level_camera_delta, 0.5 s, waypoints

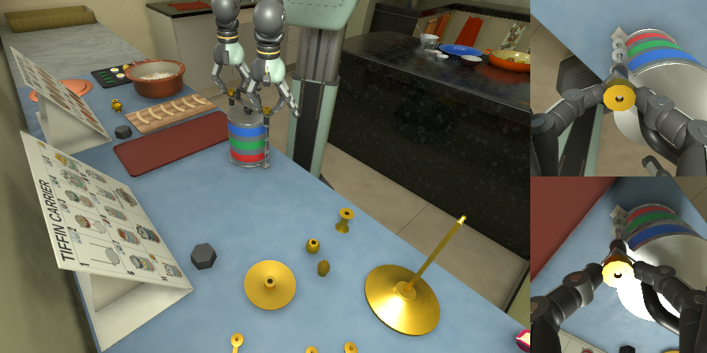R -102 375 840, 0 100 0, 100 0 -6, 21, tips 0 -21 145, 23 87 141, 0 18 146, -23 85 142. L 13 376 721, 0 100 1, -99 0 12, 21, tips 0 21 145, 23 -86 142, 0 -18 146, -23 -84 143. Base. Camera 1456, 1 67 75, 100 -2 0

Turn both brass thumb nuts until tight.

R500499501500439500503t500499500i500500500m500502500r500505497 L499499500499437500502t500501500i500500500m500499500r500502501 B500500500
